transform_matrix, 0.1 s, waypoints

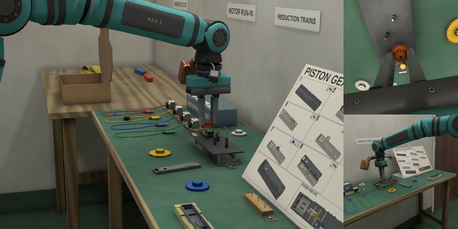R 393 -657 88, 0 0 -100, -19 98 0, 22. Base. Camera -932 -384 439, 96 -13 -24, -13 -99 0
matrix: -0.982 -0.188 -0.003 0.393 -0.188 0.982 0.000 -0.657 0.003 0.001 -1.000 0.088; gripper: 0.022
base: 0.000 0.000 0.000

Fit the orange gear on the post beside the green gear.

matrix: -0.984 -0.180 -0.002 0.393 -0.180 0.984 -0.001 -0.657 0.002 -0.001 -1.000 0.080; gripper: 0.011
base: 0.001 0.000 0.001
